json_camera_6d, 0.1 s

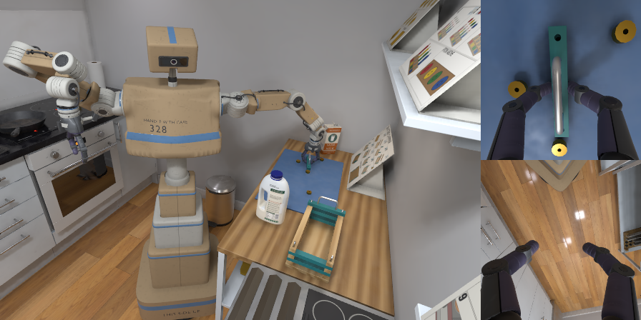R -561 -17 963, -7 87 49, 73 39 -57, 62, tips 0 -40 146, 0 39 147. L 415 10 1670, -3 74 67, 98 16 -13, 15, tips 0 15 145, 0 -17 146. Base. Camera 837, 7 -86 -50
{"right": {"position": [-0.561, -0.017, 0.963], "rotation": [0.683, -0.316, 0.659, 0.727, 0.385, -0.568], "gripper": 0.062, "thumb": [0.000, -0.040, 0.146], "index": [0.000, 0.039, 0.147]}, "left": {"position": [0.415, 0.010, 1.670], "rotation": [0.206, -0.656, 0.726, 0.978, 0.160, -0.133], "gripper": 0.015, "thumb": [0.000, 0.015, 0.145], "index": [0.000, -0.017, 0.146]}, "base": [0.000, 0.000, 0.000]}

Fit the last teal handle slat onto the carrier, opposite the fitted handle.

{"right": {"position": [-0.561, -0.017, 0.963], "rotation": [0.683, -0.316, 0.659, 0.727, 0.385, -0.569], "gripper": 0.062, "thumb": [0.000, -0.040, 0.146], "index": [0.000, 0.039, 0.147]}, "left": {"position": [0.417, -0.016, 1.656], "rotation": [0.205, -0.657, 0.725, 0.978, 0.160, -0.132], "gripper": 0.001, "thumb": [0.000, 0.002, 0.139], "index": [0.000, 0.006, 0.136]}, "base": [0.000, 0.000, 0.000]}
